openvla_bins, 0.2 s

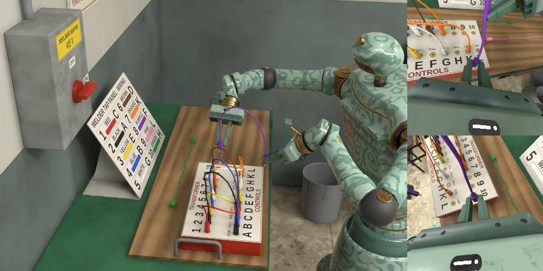R 57 22 1744, -21 94 -27, -97 -16 21, 14. L 206 72 1653, -70 36 61, 46 -42 78, 14. Base. Camera 993, 1 -88 -48

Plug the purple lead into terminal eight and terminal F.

128 129 126 128 128 128 0 126 129 126 128 128 128 0 128 128 128
